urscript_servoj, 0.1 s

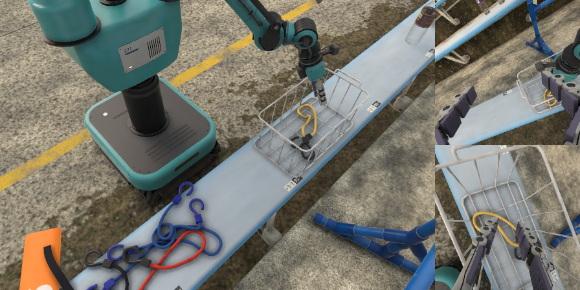R joints -43 76 135 0 65 166, 602 358 151, 31 29 -91, 82 -56 10, 36. L joints 50 22 155 52 55 95, 489 470 430, 87 2 -50, -13 -95 -27, 116. Torso joints 37. Camera 904 -408 877, -43 41 -81, 68 73 1
servoj([-0.7537, 1.3206, 2.3578, -0.0009, 1.1316, 2.8987]) # right
rq_move(175) # right
servoj([0.8753, 0.3794, 2.7072, 0.9159, 0.9577, 1.6638]) # left
rq_move(0) # left
set_torso([0.037])

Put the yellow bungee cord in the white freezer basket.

servoj([-0.7533, 1.1760, 2.3036, -0.0007, 1.1326, 2.8982]) # right
rq_move(106) # right
